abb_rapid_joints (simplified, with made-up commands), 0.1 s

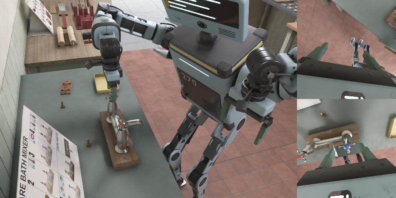R joints 138 40 -102 109 -72 87 -93, 460 -169 201, 0 0 -100, -34 -94 0, 76. L joints 25 122 28 119 131 -95 39, 338 352 342, 0 0 -100, 0 -100 0, 110. Torso joints 420. Base. Camera 900 587 850, -51 -60 -62, -79 62 5
T_ROB_R: MoveAbsJ [138.2,39.5,-102.0,109.2,-72.3,87.3,-92.8], v10, fine, tool0;
T_ROB_R: g_MoveTo 76.0;
T_ROB_L: MoveAbsJ [24.6,122.5,28.3,118.5,131.3,-95.1,39.0], v10, fine, tool0;
T_ROB_L: g_MoveTo 110.0;
Set_torso [420.4];
Set_base [0.0,0.0,0.0];

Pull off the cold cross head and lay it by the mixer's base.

T_ROB_R: MoveAbsJ [136.2,39.9,-102.8,110.5,-74.6,85.5,-91.9], v150, fine, tool0;
T_ROB_L: MoveAbsJ [24.7,122.4,28.3,118.6,131.3,-95.1,39.0], v10, fine, tool0;
Set_base [0.0,-0.1,0.0];
